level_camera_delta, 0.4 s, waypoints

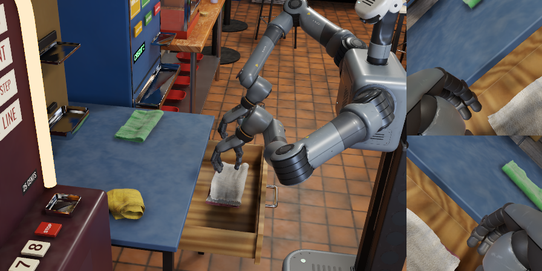R 147 911 1643, 9 100 0, -100 9 2, 38, tips 17 20 124, 26 74 125, 6 74 125, -15 74 121. L 120 915 1449, 9 100 -3, 98 -10 -18, 38, tips 17 -19 124, 26 -74 125, 6 -74 125, -15 -74 121. Base. Camera 1705, 2 48 88, 100 -3 0

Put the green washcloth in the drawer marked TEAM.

R472473504500500503499t500500500i500500500m500500500r500500500 L472474503501500503499t500500500i500500500m500500500r500500500 B500500500
